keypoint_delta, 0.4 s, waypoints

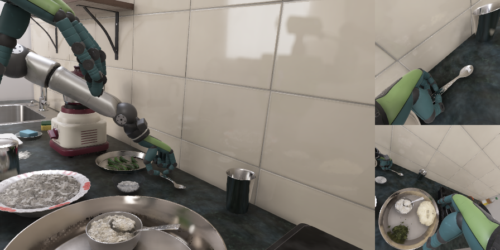R -176 46 364, 0 100 0, 93 0 36, 96, tips 15 -12 123, 21 106 124, 4 106 125, -13 107 122, -28 104 102. L -55 367 828, 9 98 -18, -89 0 -46, 3, tips 18 -33 107, 18 -58 108, 6 -44 68, -10 -42 60, -21 -40 54. Camera 374, 2 23 97, 100 -7 0

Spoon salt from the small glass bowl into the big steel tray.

R500500500 L464451497497500509489501505t500496498i501505498m500500501r500501501l501500501
